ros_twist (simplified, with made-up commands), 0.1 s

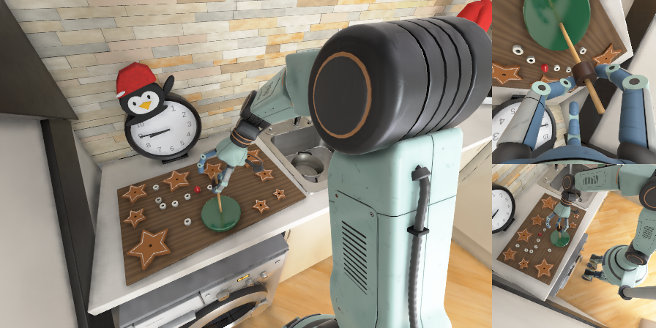R 465 43 1080, 12 51 -85, -20 85 48, 48, tips 0 -4 145, 36 21 147, -44 25 146. Base. Camera 45 170 1539, 64 -36 -68, -49 -87 0

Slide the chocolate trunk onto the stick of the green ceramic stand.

twist: {linear: {x: 0.005, y: -0.002, z: -0.168}, angular: {x: 0.00, y: 0.00, z: 0.00}}
gripper: {position: 0.045}
thumb: {thumb_x: 0.000, thumb_y: 0.000, thumb_z: 0.000}
index: {index_x: 0.000, index_y: 0.000, index_z: 0.000}
middle: {middle_x: 0.000, middle_y: 0.000, middle_z: 0.000}
cmd_vel: {linear: {x: 0.000, y: 0.000}, angular: {z: 0.00}}
